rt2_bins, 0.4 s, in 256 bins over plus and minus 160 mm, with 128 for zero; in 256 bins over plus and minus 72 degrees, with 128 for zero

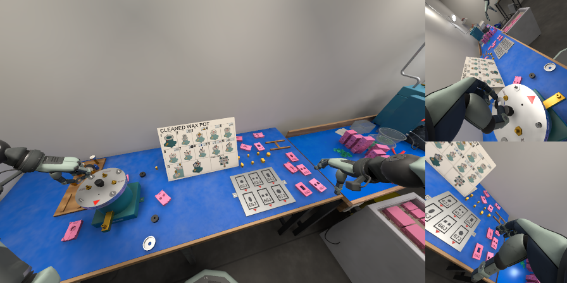R 444 -365 1076, -1 -2 -100, 99 16 -1, 81, tips 13 -10 103, 18 89 104, 3 90 105, -11 90 102. L 368 481 1077, 0 0 -100, -52 85 0, 9, tips 14 -24 90, 15 -53 92, 6 -37 55, -9 -35 50. Base. Camera 137 7 1502, 74 6 -67, 8 -100 0

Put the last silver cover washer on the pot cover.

0 128 128 128 128 128 128 0 128 128 128 128 128 128 128 128 128 128 128 128 126 130 124 128 127 126 236 128 128 128 128 128 128 128 128 128 128 128 128 128 128 128
